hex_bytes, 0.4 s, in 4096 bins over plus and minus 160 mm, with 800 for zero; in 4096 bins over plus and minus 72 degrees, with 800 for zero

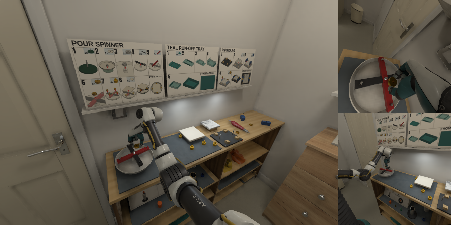R -176 483 554, 0 100 0, -100 0 6, 14, tips 15 27 124, 15 66 125, 6 45 63, -10 43 56, -22 42 51. Base. Head -38 24. Camera 618, 1 44 90, 100 -2 0

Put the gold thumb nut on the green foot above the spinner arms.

86989A86C8037FF778FFF800800800800800800800800800800800800800800800800800800800800
